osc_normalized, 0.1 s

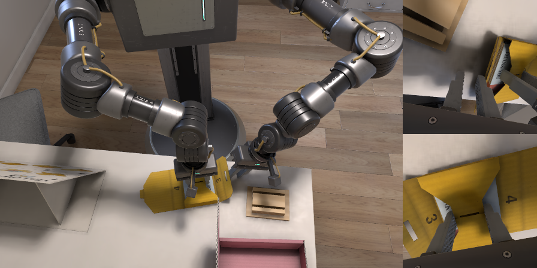R 532 7 28, 0 0 -100, 5 -100 0, 41. L 527 119 38, 3 -47 -88, 5 -88 47, 19. Base. Camera 902 29 905, -52 0 -86, 10 99 -5

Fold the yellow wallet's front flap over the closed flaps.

[-0.001, 0.005, -0.001, 0.002, 0.001, -0.012, -0.01, -0.029, 0.057, -0.011, 0.072, 0.002, 0.000, 0.66, 0.000, 0.000, 0.000]
